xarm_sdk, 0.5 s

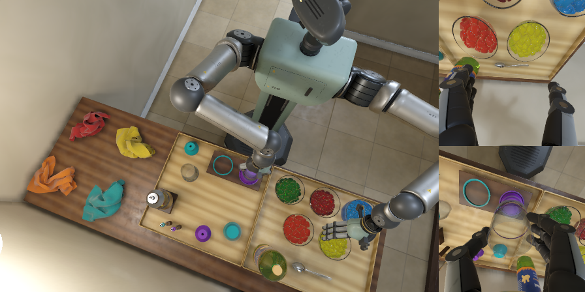R 436 -17 227, 0 0 -100, -36 93 0, 69, tips 0 -46 145, 23 33 146, 0 41 146, -23 33 146. L 581 392 251, 42 0 -91, 0 100 0, 126, tips 0 76 145, 23 -74 147, 0 -74 147, -23 -74 147. Base. Camera 652 -85 1232, -25 -10 -96, -36 93 -1
right.set_servo_cartesian([436.0, -17.4, 226.7, 180.0, 0.0, -158.7])
right.set_gripper_position(462)
right.move_thumb(0.0, -45.6, 144.7)
right.move_index(23.0, 33.2, 146.3)
right.move_middle(0.0, 40.6, 146.4)
right.move_ring(-23.0, 33.1, 146.3)
left.set_servo_cartesian([581.2, 392.0, 250.7, -179.9, 24.9, -179.8])
left.set_gripper_position(850)
left.move_thumb(0.0, 75.7, 144.9)
left.move_index(23.0, -74.1, 146.5)
left.move_middle(0.0, -74.1, 146.5)
left.move_ring(-23.0, -74.1, 146.5)
base.move(0.0, 0.0, 0.0)

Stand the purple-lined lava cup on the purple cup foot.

right.set_servo_cartesian([432.6, -15.6, 218.2, 179.7, -0.3, -158.7])
right.set_gripper_position(361)
right.move_thumb(0.0, -28.9, 142.8)
right.move_index(23.0, 23.6, 144.5)
right.move_middle(0.0, 31.0, 145.6)
right.move_ring(-23.0, 23.4, 144.6)
left.set_servo_cartesian([581.6, 391.8, 250.9, -180.0, 24.9, -179.8])
base.move(0.2, 0.0, 0.0)
